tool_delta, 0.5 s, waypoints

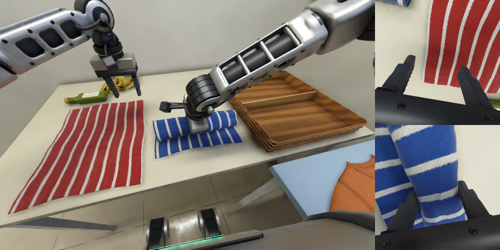R 12 343 310, -10 91 41, -22 -42 88, 58. L -213 257 379, 0 100 0, -99 0 -16, 66. Base. Head -9 49. Camera 390, 0 75 66, 100 0 0

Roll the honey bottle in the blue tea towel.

R500497498468499500490 L501477504500500500500 B500500500
